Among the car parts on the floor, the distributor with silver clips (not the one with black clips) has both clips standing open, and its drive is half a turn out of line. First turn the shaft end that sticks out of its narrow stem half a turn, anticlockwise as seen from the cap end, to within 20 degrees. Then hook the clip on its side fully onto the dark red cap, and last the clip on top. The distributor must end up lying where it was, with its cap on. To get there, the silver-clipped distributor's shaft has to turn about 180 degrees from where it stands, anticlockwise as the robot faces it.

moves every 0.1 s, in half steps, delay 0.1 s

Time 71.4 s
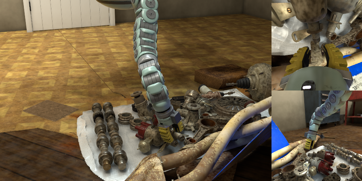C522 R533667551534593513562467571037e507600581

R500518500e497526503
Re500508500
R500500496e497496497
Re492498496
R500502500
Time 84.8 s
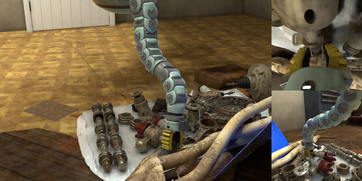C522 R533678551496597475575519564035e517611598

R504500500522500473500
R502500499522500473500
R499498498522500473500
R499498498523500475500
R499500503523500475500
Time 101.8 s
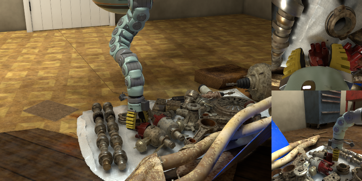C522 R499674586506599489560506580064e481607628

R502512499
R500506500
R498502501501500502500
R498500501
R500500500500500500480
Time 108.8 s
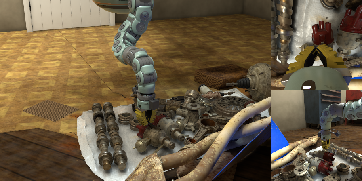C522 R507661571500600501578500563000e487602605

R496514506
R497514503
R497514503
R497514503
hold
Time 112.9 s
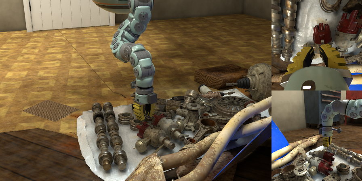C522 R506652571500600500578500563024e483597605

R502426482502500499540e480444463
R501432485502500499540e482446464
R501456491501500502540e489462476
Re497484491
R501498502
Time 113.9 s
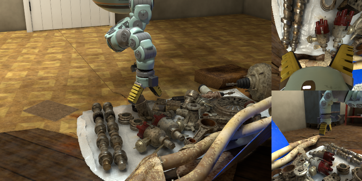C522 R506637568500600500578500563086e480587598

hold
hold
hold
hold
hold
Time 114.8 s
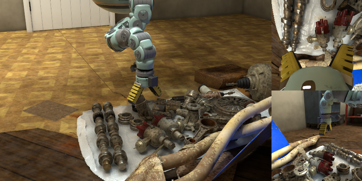C522 R506637568500600500578500563086e480586599

done
